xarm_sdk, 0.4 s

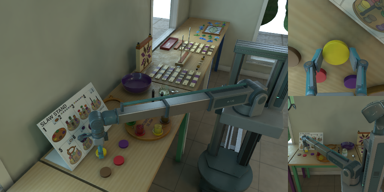R 696 -673 28, 0 0 -100, -81 -59 0, 57. Base. Camera 1331 -120 971, -74 -35 -58, -43 91 0
arm.set_servo_cartesian([695.8, -672.7, 28.4, 179.8, -0.1, -53.7])
arm.set_gripper_position(504)
base.move(0.0, 0.0, 0.0)

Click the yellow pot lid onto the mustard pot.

arm.set_servo_cartesian([637.0, -626.6, 88.0, 179.8, -0.1, -53.7])
arm.set_gripper_position(400)
base.move(0.1, 0.0, 0.0)
